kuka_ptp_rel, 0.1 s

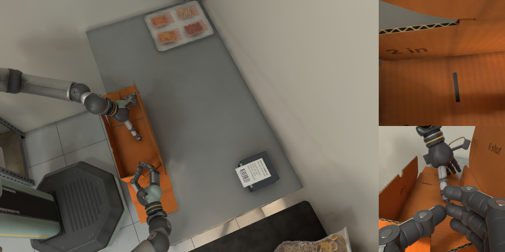R joints 28 47 -52 79 -47 48 91, 480 -116 853, 3 99 -12, 96 0 27, 0, tips 0 -4 137, 23 11 143, 0 11 143, -23 16 145. L joints 8 26 -34 107 -23 -69 141, 539 131 766, 54 -5 -84, -20 -98 -6, 126, tips 0 103 125, 23 -102 129, 0 -102 129, -23 -102 128. Torso joints 748. Base. Camera 546 -430 1929, 14 35 -93, 92 -39 0

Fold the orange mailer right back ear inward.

R: PTP_REL {A1 0.57, A2 -0.34, A3 -0.48, A4 -0.29, A5 -0.38, A6 0.06, A7 -0.25}
R: GRIP(11.0)
R: SET_thumb({thumb_x 0.0, thumb_y -2.9, thumb_z 0.9})
R: SET_index({index_x 0.0, index_y 1.6, index_z 0.5})
R: SET_middle({middle_x 0.0, middle_y 1.2, middle_z 0.6})
R: SET_ring({ring_x 0.0, ring_y 1.7, ring_z 0.5})
